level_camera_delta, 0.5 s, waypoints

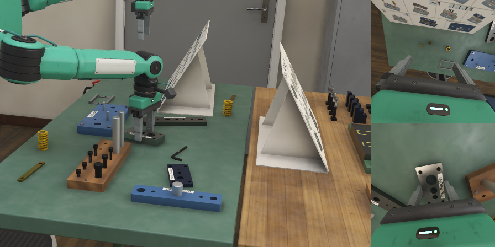R -93 561 1465, 0 100 0, -44 0 -90, 56. L -134 350 1930, 0 100 0, -12 0 -99, 110. Base. Camera 582, 2 34 94, 100 -5 0

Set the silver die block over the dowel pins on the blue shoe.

R453436546500551499490 L499499500
